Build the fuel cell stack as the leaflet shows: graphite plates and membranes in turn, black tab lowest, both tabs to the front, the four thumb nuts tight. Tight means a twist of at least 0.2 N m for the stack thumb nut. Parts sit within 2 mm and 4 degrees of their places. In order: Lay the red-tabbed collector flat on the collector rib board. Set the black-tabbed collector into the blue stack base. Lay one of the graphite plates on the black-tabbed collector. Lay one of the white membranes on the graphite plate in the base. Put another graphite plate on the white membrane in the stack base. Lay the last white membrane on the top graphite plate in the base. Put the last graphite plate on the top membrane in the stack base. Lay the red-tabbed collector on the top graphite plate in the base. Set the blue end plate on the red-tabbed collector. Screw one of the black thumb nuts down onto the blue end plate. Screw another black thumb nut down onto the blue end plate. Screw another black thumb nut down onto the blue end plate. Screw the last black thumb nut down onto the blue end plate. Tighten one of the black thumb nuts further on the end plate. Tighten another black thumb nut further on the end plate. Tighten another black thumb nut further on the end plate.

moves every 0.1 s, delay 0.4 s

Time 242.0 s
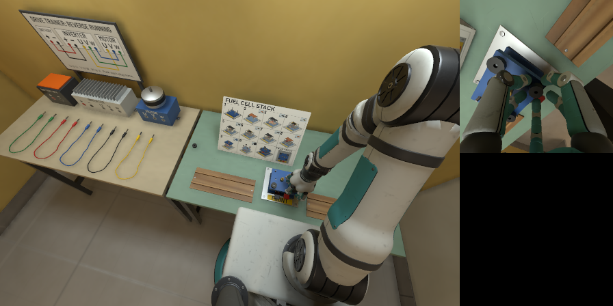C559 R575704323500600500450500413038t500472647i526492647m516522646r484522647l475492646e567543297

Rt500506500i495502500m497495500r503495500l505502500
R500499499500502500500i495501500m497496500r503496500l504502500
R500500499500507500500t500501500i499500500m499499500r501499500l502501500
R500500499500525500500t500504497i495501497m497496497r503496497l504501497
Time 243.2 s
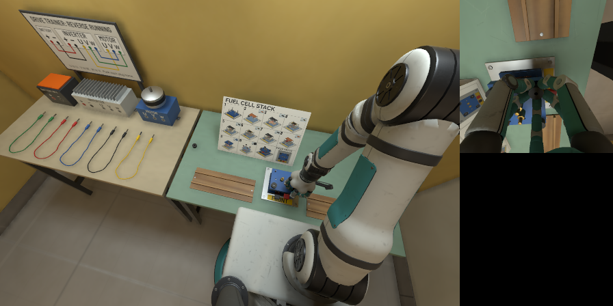C559 R575704323500600500402500481021t500482646i517494646m510514645r490516646l482495645e568543298

R501499499500553500500i485508490r509484489
R501499499500553500500
R501499498500553500500
R501499498500553500500i484508490m491486491r510483489l516504491
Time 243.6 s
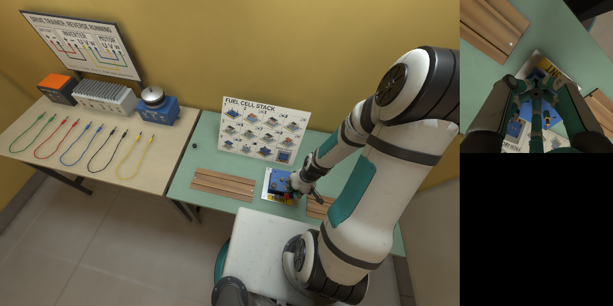C559 R575705323500600500412500548020t500482646i517494645m510514645r489516646l482495645e567543298

R501499498500553500500
R501499498500553500500i483508489m491485490r510482488
R501499498500553500500
R501499498500553500500
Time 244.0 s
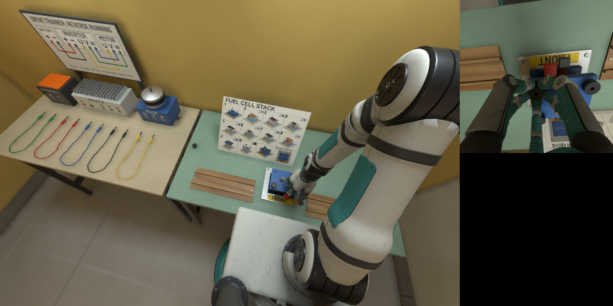C559 R575705323500600500472500596020t500482645i517494645m510514645r489516646l482495645e568543298

R501499498500553500500
R501499498500553500500
R501499498500553500500
R501499498500553500500
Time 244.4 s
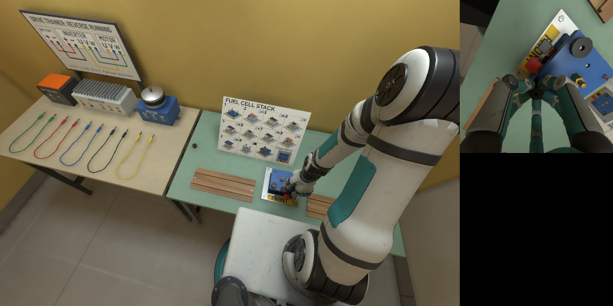C559 R575705323500600500557500582020t500482646i517494645m510514645r489516646l483495645e568543298

R500499498500553500500i484509489
R500499498500553500500
R500499498500553500500
R500499498500553500500
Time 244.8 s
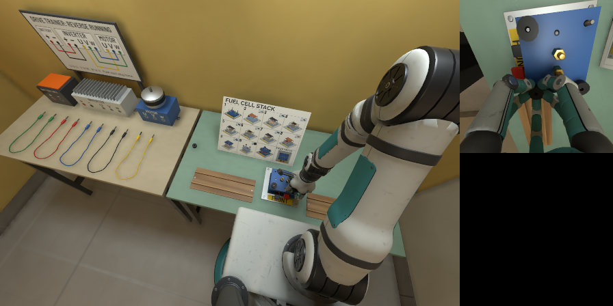C559 R575705323500600500598500518020t500482646i517494645m510514645r489515646l482495645e568543298

R500499498500553500500
R500499498500553500500
R500499498500553500500
R500499498500553500500t500513493i483510489m490485489r510481488
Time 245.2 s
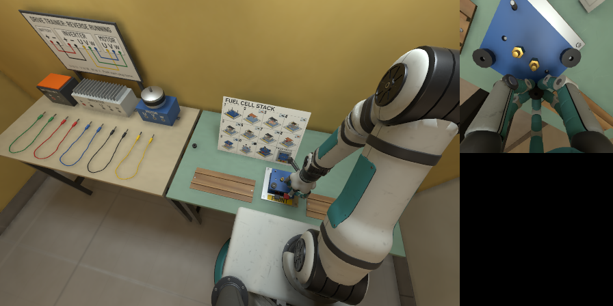C559 R575705323500600500582500443020t500482646i517494645m510514645r489515646l482495645e567544298

R500499498500539500500
R500498498500518500500
hold
hold
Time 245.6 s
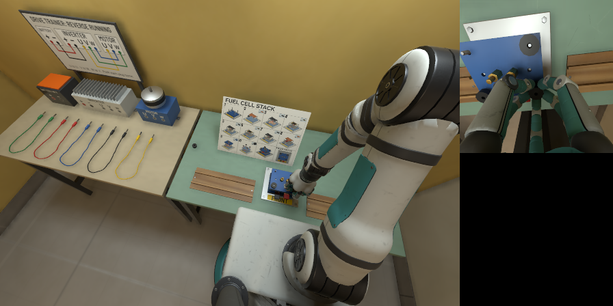C559 R575705323500600500517500402020t500482646i517494645m510514645r489515646l482495645e567544298

Rt500509495i488507493m494489493r507487492l512503494
R500497499500499500500t500503499i496502498m498497498r502496498l504501498
R500496499500498500500t500499500i501500500m500501500r500501500l499500500
R500495499500494500500
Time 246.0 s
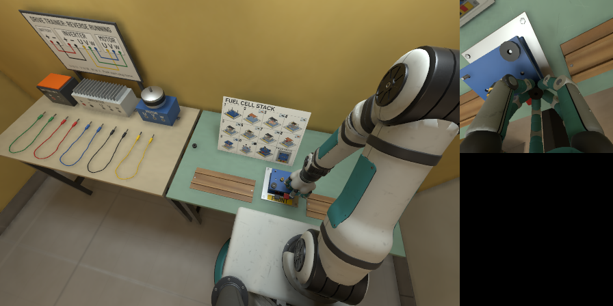C559 R575705323500600500492500400020t500482646i517494645m510514645r489515646l482494645e567544298

R500494499500477500500t500500499m500500499r500500499
R500494499501458500500t500500499i500500499m501500499r499500499l499500499
R500496498500448500500t500497500i503499500m502502500r498502500l497499500
R501498499500447500500t500494500i506498500m505505501r496505501l494498501
R501499500500447501500i507497500
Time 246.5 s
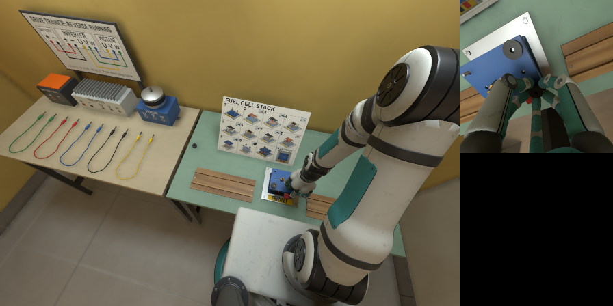C559 R575704323500600500500500400024t500480646i519494646m511516645r488517646l481494645e567543298

R501499499500447501500
R501500498500447500500i502499501
R500500498501447500500m501501501r500501500
R500499499500446500500t500499501r500501500
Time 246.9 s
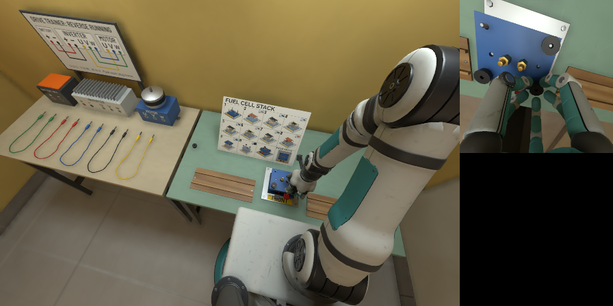C559 R575702323500600500568500427032t500475646i523493646m514519645r486519646l477493646e567542296

R501499499500447500500l499499500
R500499499500447500500
R500500499500447500500
R500499499500446500500
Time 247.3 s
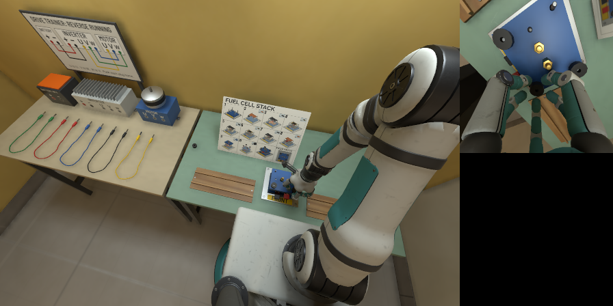C559 R575703323500600500600500497038t500473646i526491647m516522646r484521647l475492646e567542296

R501499499500447500500
R501499499500447500500
R501500499500447500500
R500500499500447500500
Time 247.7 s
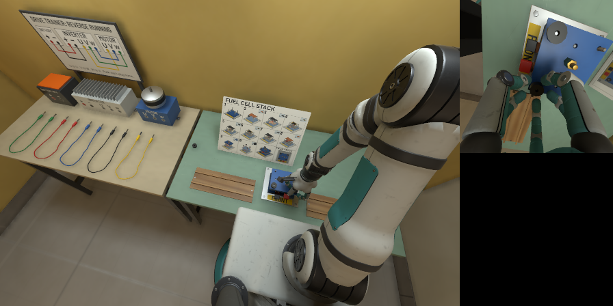C559 R575703323500600500572500569039t500472647i525492647m516522647r484522647l474491646e567542296

R500500499500447500500
R500499499500447500500
R501499499500447500500
R500499498500447500500
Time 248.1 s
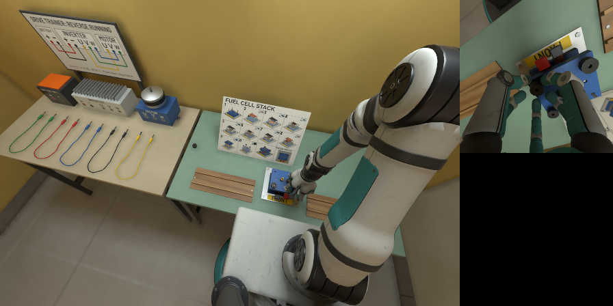C559 R575702323500600500502500600038t500472647i526491647m514521646r484522647l474491646e567542296

R500499499500447500500
R501499499500447500500
R501500499500446500500
R500500499500446500500
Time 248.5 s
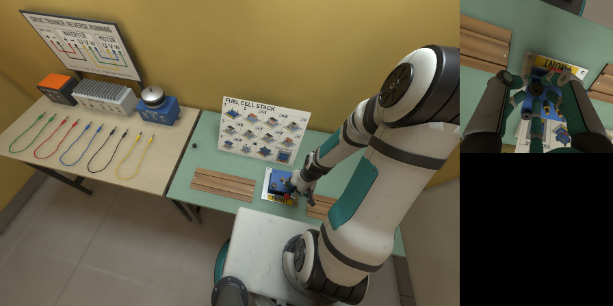C559 R575703323500600500430500571039t500472647i526491647m516522647r484522647l474491646e567542296

R500499499500447500500
R500499499500447500500
R501501498501447500500
R501503498501447500500
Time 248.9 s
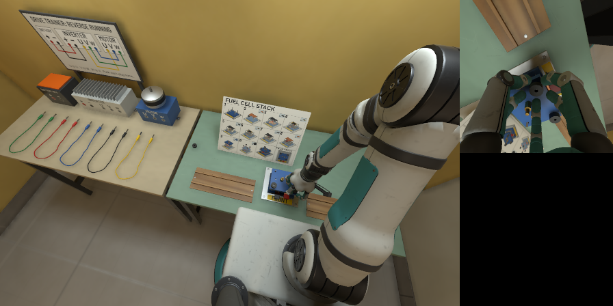C559 R575703323500600500400500500038t500472647i526491647m516522647r484522646l474491646e567542296

R500503498500461500500l499502501
R500502500500482500500l496502502
hold
hold
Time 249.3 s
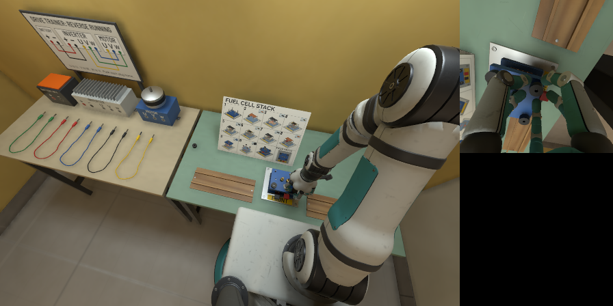C559 R575703323500600501430500429038t500472647i526491647m516522647r484522646l477489645e567542296

R500500498t500501500m500499500l501500500
Rt500505500i496501500m497497500r502497500l505501500
R500501499500501500500t500506500i495502500m497496500r502496500l506502500
Rt500506500m497496500r503496500l506502500
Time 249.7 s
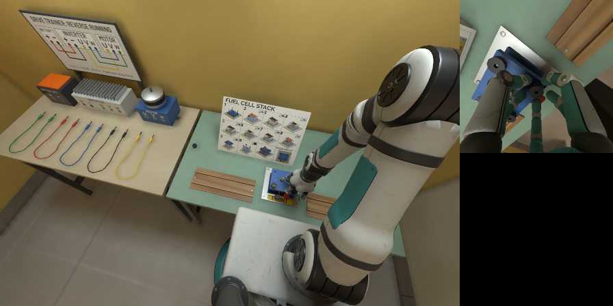C559 R575704323500600500450500413038t500472647i526491647m516522647r484522646l474492647e567543297

R501500499500501500500t500505500i495502500m497495500r503496500l505502500
R501500499500503500500t500501500i498501500m499498500r502498500l502500500
R501500498500508500500t500505497i493502497m496494496r504495497l508502496
R500500498500524500500t500507496i492503495m494493495r505493496l510503495
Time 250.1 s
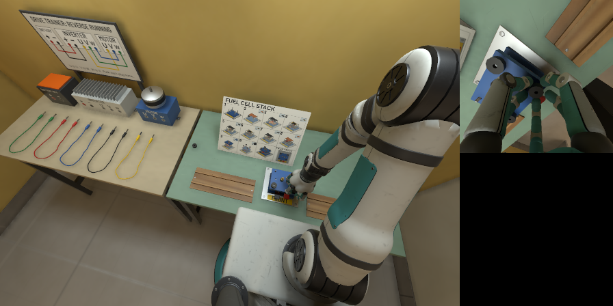C559 R575704323500600500449500414031t500477647i522493647m514519647r486519647l478493647e567543298

R500500498500542500500t500506497i494502497m496495497r503495497l508503496
R500499498500551501500t500508497i492503496m494493496r504493496l510503495
R500499498500553501500t500511494i487504493m491489492r507489493l514505492
R501499498500553500500t500513493i485505491m490487491r508487492l517505490
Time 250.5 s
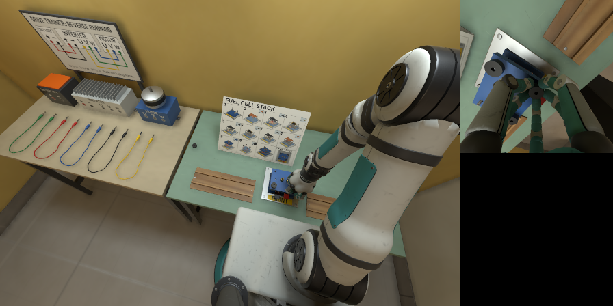C559 R575704323500600500441500419023t500480646i518494646m512516646r489516646l482494647e567543298

R500499499500553500500t500512494i487504492m491488492r508489492l515505491
R500499499500553500500t500511494r508488492
R500499499500553500500l515505491
R500499499500553500500
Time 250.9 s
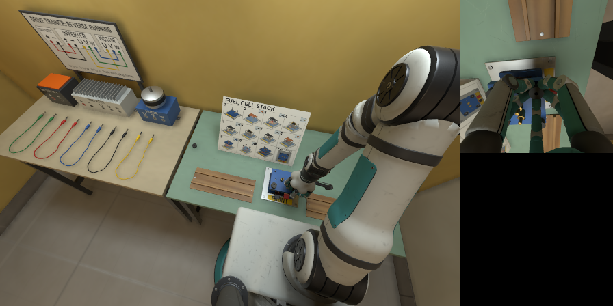C559 R575705323500600500402500481022t500481646i517495645m511515646r489515645l482494646e568543298

R500499498500553501500
R500499499500553501500t500512494i486504492m491487491l516505491
R501499499500553500500
R500499499500553500500
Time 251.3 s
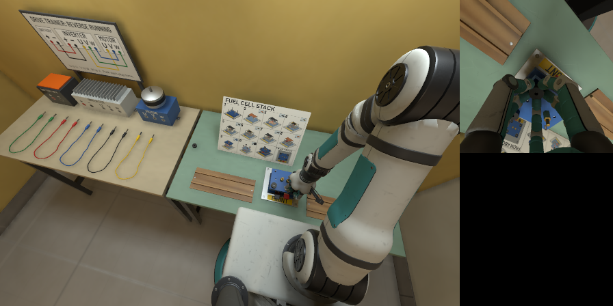C559 R575705323500600500417500556021t500481646i517495645m511515646r490515645l483494646e567543298

R500499499500553500500
R501499499500553501500
R500499499500553501500
R500499499500553500500t500511494i487504493m491487492r506488493l515504492
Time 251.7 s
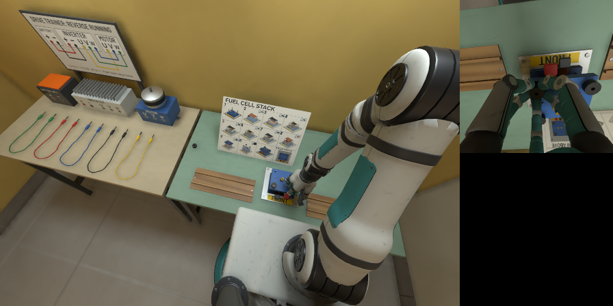C559 R575705323500600500481500598021t500482646i517495645m511515646r490515645l483495646e568543298

R501499498500553500500
R501499498500553500500
R500499499500553500500
R500499499500553500500
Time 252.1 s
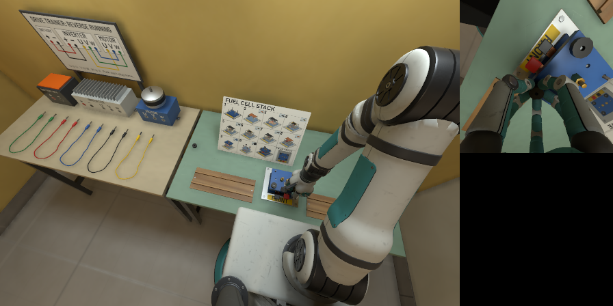C559 R575705323500600500556500583021t500482646i517494645m511515646r490515645l483495646e568544298

R501499498500553500500i487504493m492488492r505488493l514505492
R501499498500553500500
R500499498500553500500l513505492
R501499498500553500500
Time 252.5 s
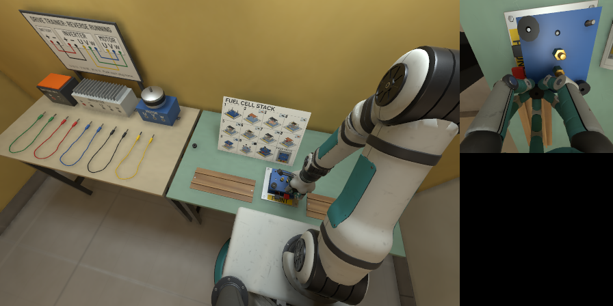C559 R575705323500600500598500518021t500482646i517495645m511515646r490515645l483494646e568544298

R501499498500553500500
R500499498500553500500
R500499498500553500500
R501499498500553500500
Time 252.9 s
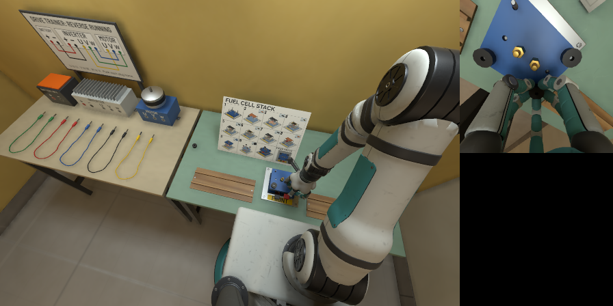C559 R575705323500600500587500451021t500482646i517495645m511515646r490515645l483494646e568544298

R501499498500540500500
R500499498500518500500i486504492r506488493l515505491
R500499498500504500500
hold
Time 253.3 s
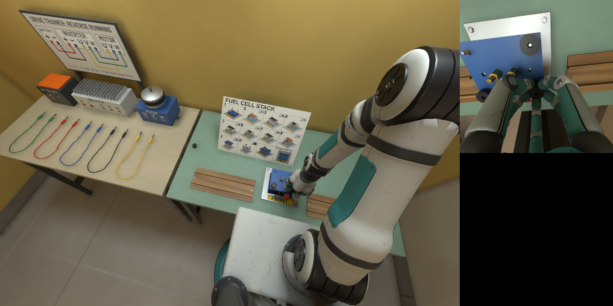C559 R575705323500600500518500402021t500481646i517494645m511515645r489515645l483494646e568544298

Ri487504492r506489493l514505492
Rt500506497i494502497m496494497r503495497l507503497
R501497498t500499500i500500501m500500501r500500501l500500501
R501496498500498500500i501500500m500501500r499500500l499500500
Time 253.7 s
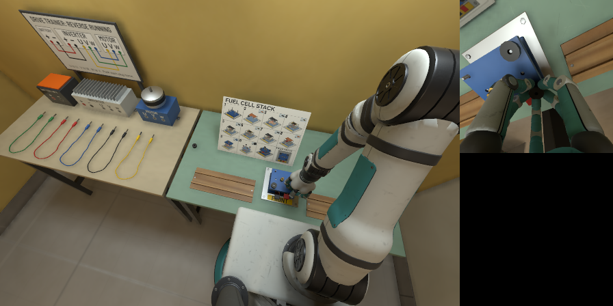C559 R575705323500600500491500400021t500481646i517494645m511515645r489515645l483494646e568544298

R500496499500497500500m500501499r500500499
R500495499500484500500t500500499i500500499m501501499r500501499l500500498
R501495499500464500500t500499499i501500499r499502499l499500499
R501496499500451500500t500494499i505498499m503504500r497505500l494499499
R501498499500447500500t500494500i506497500r496505501l493498500
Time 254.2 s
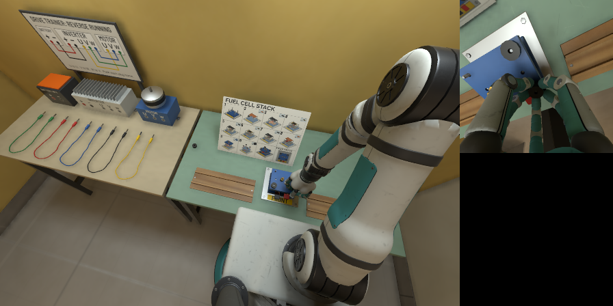C559 R575704323500600500493500400024t500479647i519494646m512516646r488515646l481493647e568543298

R500499499500447500500m503504501l495499501
R500499499500447500500i503499501r498502501
R501499499500447500500t500500501i501500501r499501501
R501499499500447501500
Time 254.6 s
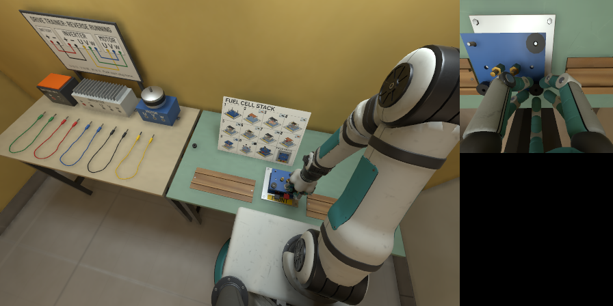C559 R575703323500600500546500411031t500476646i522493645m514519646r487518645l478493645e567542297

R501499499500447501500
R500500499501447500500
R500500499501447500500
R500500499500447500500
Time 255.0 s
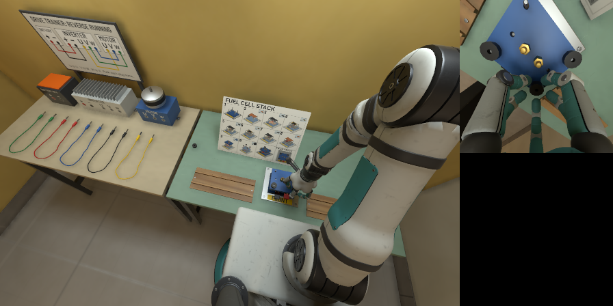C559 R575703323500600500595500470037t500473647i526491646m516521646r484521646l474492647e567542296

R500499499500447500500
R501499499500446500500
R501499499500446500500
R501499499500447500500
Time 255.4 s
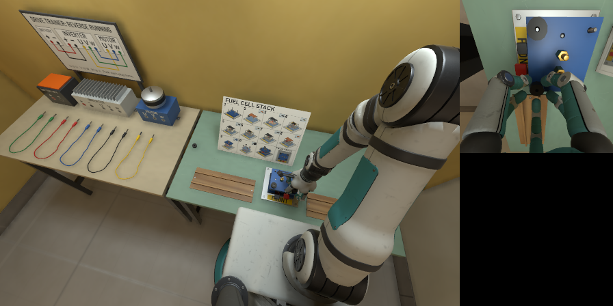C559 R575703323500600500589500547037t500473647i525492646m516521646r484521646l474492647e567542296

R500499499500447500500
R500500498500447500500
R500500499500447500500
R500499499500447500500
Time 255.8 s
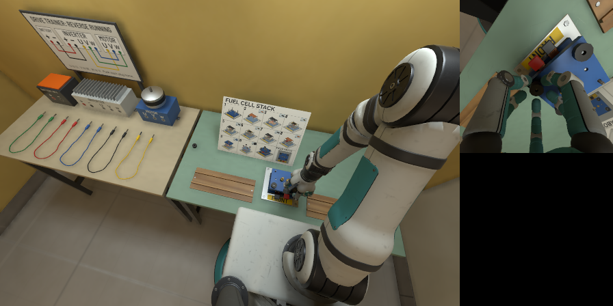C559 R575703323500600500528500596037t500473647i525492646m515521646r484521646l474492647e567542296

R500499499501447500500
R501500498501447500500
R501500498500447500500
R501499499500447500500r500501500
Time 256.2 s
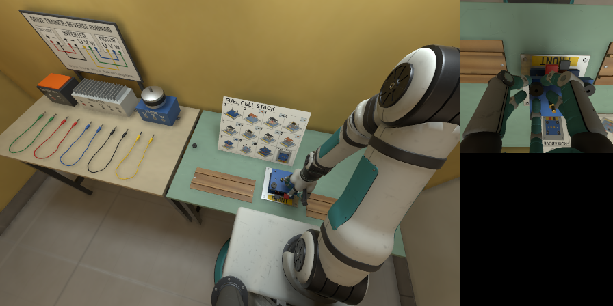C559 R575703323500600500452500588037t500473647i525492646m516521646r484521646l474492647e567542296

R500499500500447500500r500503501
R500499499500447500500
R500499499501447500500r500501500
R501500498501447500500
